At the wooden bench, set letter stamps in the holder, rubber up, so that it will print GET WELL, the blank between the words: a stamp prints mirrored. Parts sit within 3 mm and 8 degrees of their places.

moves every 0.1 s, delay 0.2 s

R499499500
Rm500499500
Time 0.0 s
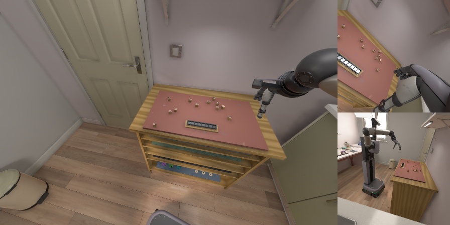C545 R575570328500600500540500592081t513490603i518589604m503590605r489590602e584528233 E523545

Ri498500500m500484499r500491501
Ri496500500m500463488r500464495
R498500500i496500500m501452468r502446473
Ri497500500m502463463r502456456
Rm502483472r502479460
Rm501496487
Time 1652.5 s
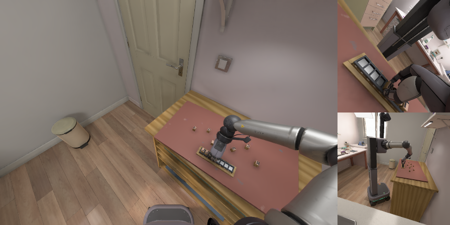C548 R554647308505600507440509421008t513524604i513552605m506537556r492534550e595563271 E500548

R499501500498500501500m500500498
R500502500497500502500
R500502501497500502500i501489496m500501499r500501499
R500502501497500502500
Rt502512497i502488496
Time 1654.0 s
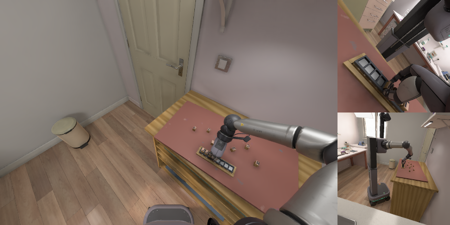C548 R554647308502600503440504420010t513523604i513553605m506538553r492536547e594563273 E500548

Ri500502500
Ri500503500m500499504r500499504
Ri500502500m500500505
Ri499502500m499500505r500499504
Rm499500505r500499505
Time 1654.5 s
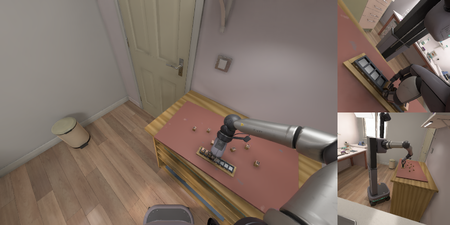C548 R554647308502600503440504420014t513520604i514557605m506537555r492535549e594563273 E500548

hold
Rm500499503
Rr500500502
Rr500500501
Rt500492500i500508500m500500501
Rt500484500i500516500
hold
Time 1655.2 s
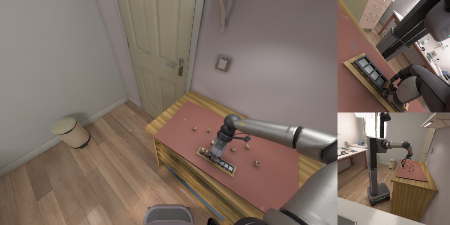C548 R554647308502600503440504420015t513520604i513559605m505536561r492534555e594563273 E500548

hold
R499498499
R499494499
R500490500
R500485503
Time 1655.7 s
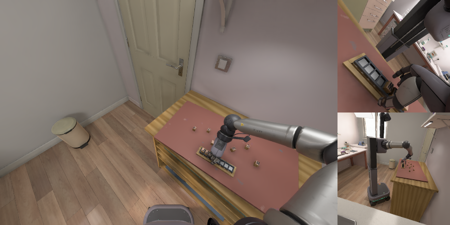C548 R554647308502600503440504420038t513505604i513574605m505536562r492534555e594563273 E500548

R501483508500498500500
R502483517500496500500
R504487525499494500500
R505493533498492501500
R505500537498491501500
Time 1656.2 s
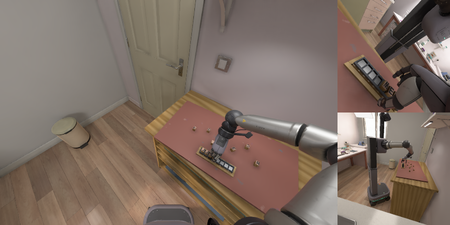C548 R554641311502600503441504419039t513504604i513575605m505536562r492534555e594561273 E500548

R505505538498491501500
R505507534499492500500
R504507528499494500500
R502505519500495500500
R501503510
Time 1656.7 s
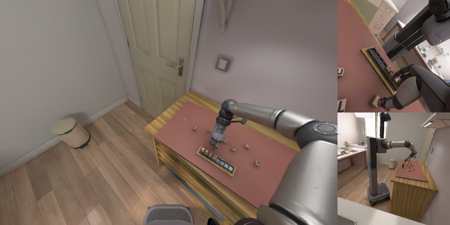C548 R557641325500600500451500413039t513504604i513575605m505536562r492534555e585563285 E500548

hold
hold
hold
R500505499500501500500t500505500i500497500
R500511500500502500500t500513500i500488500
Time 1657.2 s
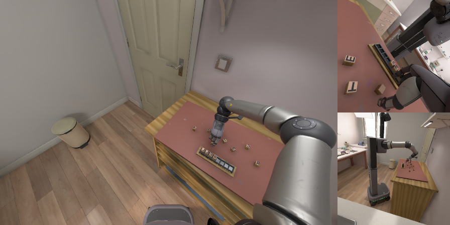C548 R558643330500600500455500411039t513504604i513575605m505536562r492534555e580565289 E500548

R500516499t500513500
R500517499500502500500t500511500i500488500
R500514499t500509500i500488500
R499511499t500508500i500495500
Rt500502500i500494500
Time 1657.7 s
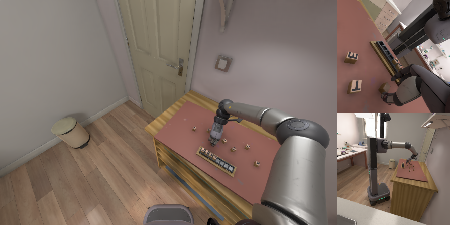C548 R558648330500600500453500412019t513517604i513562606m505536562r492534555e580567290 E500548

Rt500503500
Rt500501499i500496499
Rt500507499i501492498m500500498r500500498
Rt500501500i500497500m500500501r500499500
Rt500504499i501494499m500500499r500500499
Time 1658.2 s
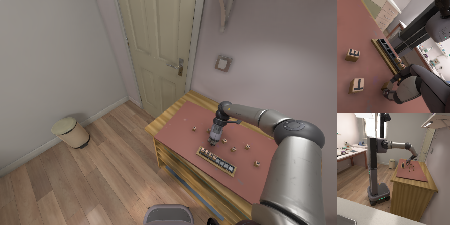C548 R558650330500600500453500412010t513523604i513554605m505536562r492534555e580569291 E500548

Rt500506498i501493498m500500497r500500498
Rt500506499m500500497
R499495500t500504499i500496499m500500497r500500498
R499489500m500500498r500501498
R499480496501500500500t501505499
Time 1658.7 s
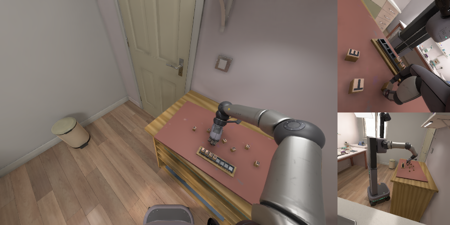C548 R558650330500600500453500412009t513523604i513552605m505537559r492534553e580569290 E500548

R499472489502501500500t501504499
R500469478505503501500t500503500i500497500
R501472464509505502500t500502500i500498500m500500501r500500501
R501482452512506503500
R500492445513507504500m500500502
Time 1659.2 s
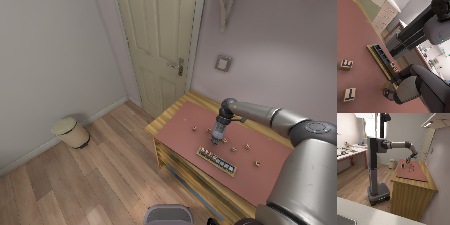C548 R559641326500600504451503413009t513523604i513553606m505537557r492535551e584564285 E500548

R498500448513507504500t500502500i500498499r500499501
R496503457511506503500m500500502r500499501
R496503470508504502500r500500502
R496502484t500501500r500500501
Ri500499500
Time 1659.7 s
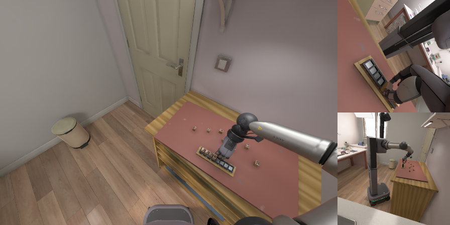C548 R559639307497597522442516420009t513523605i513553606m505536560r492534553e601565259 E500548

hold
Rm500500501
Rr500500501
R500500499t501504499i501497499
R499504498501500500500t501508498i501493498m500500499r500500499
R499508497502501500500t501513496i502488496m500500497r500500498
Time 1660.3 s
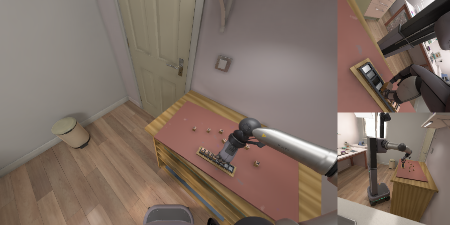C548 R558639304496597524441518421010t513522605i513553606m505536561r492534554e604569252 E500548

R499510497t501513496i502487496
R499508498t501513496m500500497r500500498
R499505499i502487496m500500497r500500498
Rr500500498
Rm500500497r500500498
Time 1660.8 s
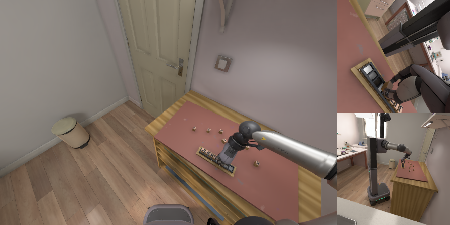C548 R558642304496596526441519422007t513525604i513552605m506537558r492534552e604570251 E500548

hold
Rm500500498r500501498
hold
R499500501500499501500
R499501502498499503500m500501499r500501498
R499502503
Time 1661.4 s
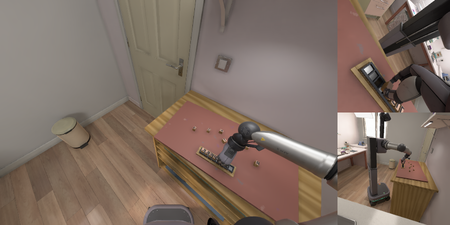C548 R558643303496596526441519422007t513525604i513552606m506537554r492535549e604570252 E500548

R499503502498499502500
R499503501
hold
hold
hold
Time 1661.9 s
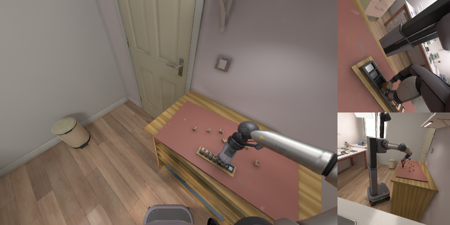C548 R558644304493597524441515420008t513525604i513552606m506538553r492536547e603569254 E500548

R500499498
R500499497
R499499498499500499500
R498500499498501497500
R497501500497501495500
R496501501497501493500
